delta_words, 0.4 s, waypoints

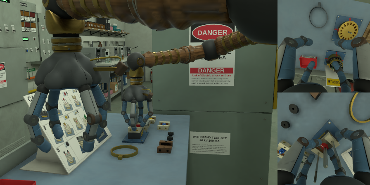R -13 363 1296, 0 100 0, -98 0 22, 29, tips 0 -22 179, 61 0 179, 1 26 180, -61 0 179. L -145 195 598, 0 100 0, 68 0 -73, 99, tips 0 59 179, 60 0 179, 0 -59 179, -59 0 179. Camera 1274, 0 17 99, 100 2 0

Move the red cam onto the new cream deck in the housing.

R down 6 tipaway 0 close 14t500505498i500500500m500492497r500500500 L right 1 tipaway 0 open 1t500500500i500500500m500500500r500500500
